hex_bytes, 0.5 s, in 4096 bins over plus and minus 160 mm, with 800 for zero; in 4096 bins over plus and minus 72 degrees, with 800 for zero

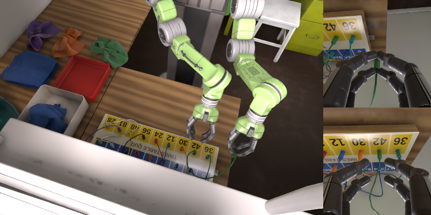R 163 802 314, -14 86 -49, 96 -1 -29, 26, tips 18 -21 146, 18 21 147, -18 21 146, -18 -21 146. L 297 778 251, -19 88 -44, 92 1 -39, 0, tips 18 6 147, 18 -7 147, -18 -9 147, -18 9 147. Base. Camera 942, 2 88 48, 100 -2 0

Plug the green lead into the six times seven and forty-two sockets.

49A47E8D97C283178CCA980080080080080080080080080080080080054F53F9C57BC7C679FFFF800800800800800800800800800800800800800800800
